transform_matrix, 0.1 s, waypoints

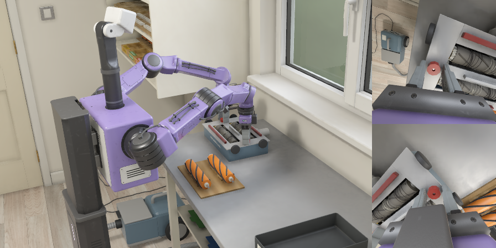R 610 28 77, 0 -1 -100, -61 -79 0, 38. L 644 281 78, 0 0 -100, 0 -100 0, 38. Base. Camera -382 -1545 964, 38 84 -40, 90 -44 -6
right matrix: 0.792 -0.611 0.002 0.610 -0.611 -0.792 -0.007 0.028 0.006 0.004 -1.000 0.077; gripper: 0.038
left matrix: 1.000 0.005 -0.003 0.644 0.005 -1.000 0.001 0.281 -0.003 -0.001 -1.000 0.078; gripper: 0.038
base: 0.000 0.000 0.000

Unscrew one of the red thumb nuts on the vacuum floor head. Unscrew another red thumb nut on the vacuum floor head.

right matrix: 0.328 -0.945 0.002 0.610 -0.945 -0.328 -0.007 0.028 0.007 0.000 -1.000 0.077
left matrix: 0.841 -0.541 -0.002 0.643 -0.541 -0.841 0.000 0.281 -0.001 0.001 -1.000 0.077
